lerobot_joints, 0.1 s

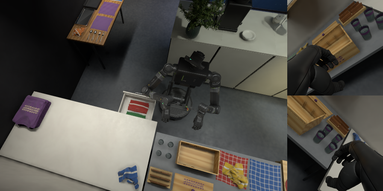R joints 58 34 -42 120 40 -99 45, 485 -132 1023, 9 1 -100, 98 17 9, 41, tips 15 19 124, 21 75 125, 4 75 125, -13 75 122, -27 77 109. L joints 50 19 -31 119 22 -113 39, 485 132 1023, 9 0 -100, -100 0 -9, 41, tips 15 -19 124, 21 -75 126, 4 -75 126, -13 -75 122, -28 -78 110. Torso joints 301. Base. Camera 847 -214 2453, -35 -13 -93, -25 97 -4
{"right_j1.pos": 57.8, "right_j2.pos": 33.8, "right_j3.pos": -41.9, "right_j4.pos": 119.9, "right_j5.pos": 39.5, "right_j6.pos": -98.9, "right_j7.pos": 44.6, "right_grip.pos": 43, "right_thumb_x.pos": 15.3, "right_thumb_y.pos": 18.5, "right_thumb_z.pos": 124.1, "right_index_x.pos": 21.0, "right_index_y.pos": 74.7, "right_index_z.pos": 125.2, "right_middle_x.pos": 4.2, "right_middle_y.pos": 75.1, "right_middle_z.pos": 124.9, "right_ring_x.pos": -12.9, "right_ring_y.pos": 75.3, "right_ring_z.pos": 121.6, "right_little_x.pos": -27.3, "right_little_y.pos": 77.2, "right_little_z.pos": 108.9, "left_j1.pos": 49.8, "left_j2.pos": 19.4, "left_j3.pos": -30.8, "left_j4.pos": 119.5, "left_j5.pos": 21.6, "left_j6.pos": -112.9, "left_j7.pos": 39.5, "left_grip.pos": 43, "left_thumb_x.pos": 15.4, "left_thumb_y.pos": -18.6, "left_thumb_z.pos": 124.4, "left_index_x.pos": 21.1, "left_index_y.pos": -74.9, "left_index_z.pos": 125.7, "left_middle_x.pos": 3.6, "left_middle_y.pos": -74.7, "left_middle_z.pos": 125.7, "left_ring_x.pos": -12.9, "left_ring_y.pos": -75.2, "left_ring_z.pos": 122.0, "left_little_x.pos": -27.9, "left_little_y.pos": -77.5, "left_little_z.pos": 109.7, "t1.pos": 300.7, "forward.pos": 0.0, "left.pos": 0.0, "turn_left.pos": 0.0}

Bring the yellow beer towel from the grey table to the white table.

{"right_j1.pos": 58.0, "right_j2.pos": 33.3, "right_j3.pos": -42.2, "right_j4.pos": 119.6, "right_j5.pos": 39.3, "right_j6.pos": -99.1, "right_j7.pos": 44.7, "right_grip.pos": 43, "right_thumb_x.pos": 15.4, "right_thumb_y.pos": 18.3, "right_thumb_z.pos": 124.1, "right_index_x.pos": 21.0, "right_index_y.pos": 74.8, "right_index_z.pos": 125.1, "right_middle_x.pos": 4.2, "right_middle_y.pos": 75.1, "right_middle_z.pos": 124.9, "right_ring_x.pos": -12.9, "right_ring_y.pos": 75.4, "right_ring_z.pos": 121.6, "right_little_x.pos": -27.3, "right_little_y.pos": 77.4, "right_little_z.pos": 108.9, "left_j1.pos": 49.6, "left_j2.pos": 19.7, "left_j3.pos": -30.4, "left_j4.pos": 119.4, "left_j5.pos": 21.8, "left_j6.pos": -112.5, "left_j7.pos": 39.3, "left_grip.pos": 43, "left_thumb_x.pos": 15.5, "left_thumb_y.pos": -18.5, "left_thumb_z.pos": 124.4, "left_index_x.pos": 21.1, "left_index_y.pos": -75.0, "left_index_z.pos": 125.6, "left_middle_x.pos": 3.6, "left_middle_y.pos": -74.8, "left_middle_z.pos": 125.6, "left_ring_x.pos": -12.9, "left_ring_y.pos": -75.2, "left_ring_z.pos": 122.0, "left_little_x.pos": -28.0, "left_little_y.pos": -77.7, "left_little_z.pos": 109.7, "t1.pos": 300.7, "forward.pos": 3.4, "left.pos": 9.7, "turn_left.pos": 0.0}
